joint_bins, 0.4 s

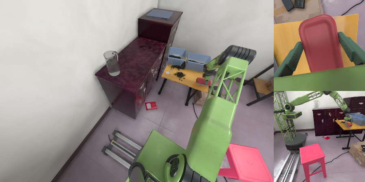R joints -1 69 69 144 -35 106, 1115 -68 585, 21 -33 -92, -96 -26 -13, 91. Torso joints 538. Base. Camera 0 235 1449, 49 32 -81, 55 -84 0

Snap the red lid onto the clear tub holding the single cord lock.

128 132 127 126 130 130 212 128 128 128 128
